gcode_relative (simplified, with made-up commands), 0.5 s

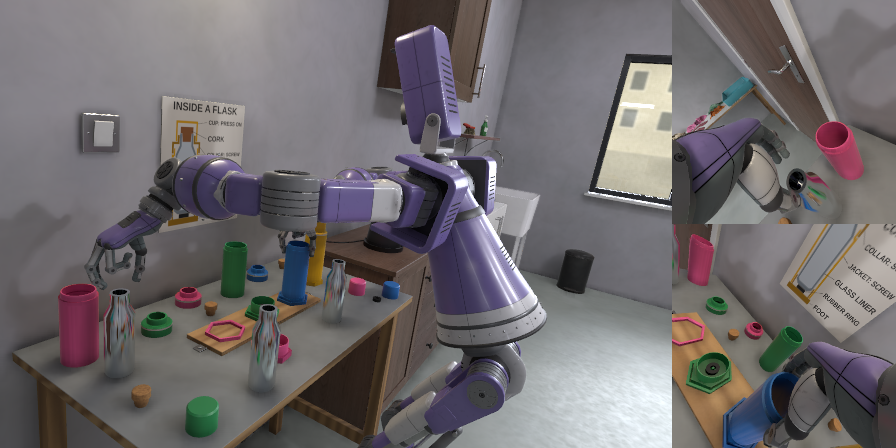R 438 43 169, 1 -2 -100, 94 34 0, 65, tips 13 2 124, 24 82 126, 6 82 125, -10 42 56. L 486 572 211, 0 0 -100, -25 -97 0, 48, tips 15 -15 125, 24 -78 126, 7 -78 125, -10 -41 66. Base. Camera -246 1052 571, 47 -85 -24, -85 -51 13

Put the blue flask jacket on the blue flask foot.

T1 G91 G1 X0.8 Y-2.6 Z-0.5 A0.5 B-0.5 C-59.1 S50.3
T1 M100 (thumb) 1.2 0.8 0.5
T1 M100 (ring) 0.0 1.4 -0.7
T2 G91 G1 X0.0 Y0.0 Z0.0 A0.0 B0.0 C0.0 S48.3
